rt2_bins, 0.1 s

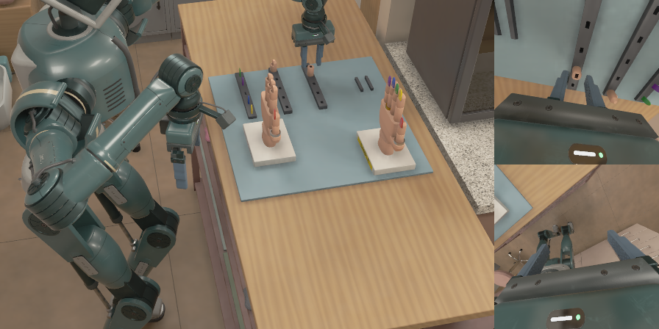R 353 -298 1219, 0 0 -100, 0 -100 0, 110. L 544 416 949, 1 0 -100, -94 -34 0, 32. Base. Camera 619 -1283 2215, -11 70 -70, 99 15 0

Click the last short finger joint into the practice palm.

0 128 128 128 128 128 128 0 128 128 125 128 128 128 182 128 128 128
